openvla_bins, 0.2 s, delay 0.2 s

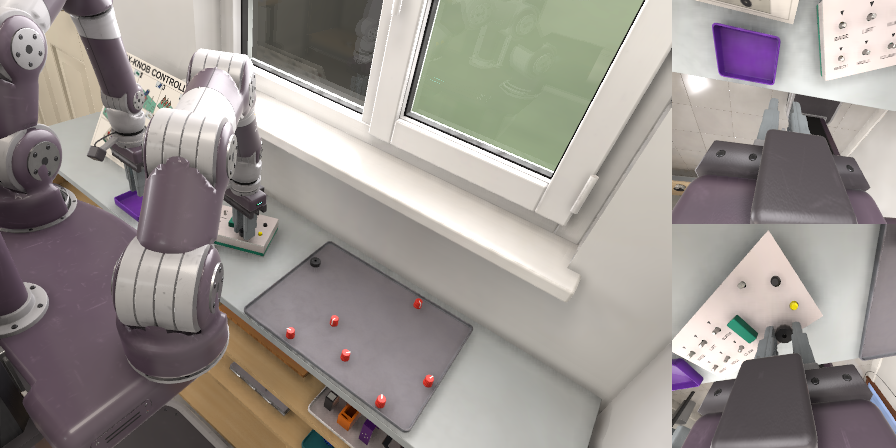R -218 14 1061, -13 77 63, 75 49 -44, 24. L -457 -85 1035, -13 77 63, 79 47 -40, 18. Base. Camera 1507, 13 -77 -63

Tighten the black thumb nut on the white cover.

128 128 128 117 192 180 0 128 128 128 128 128 128 50 128 128 128
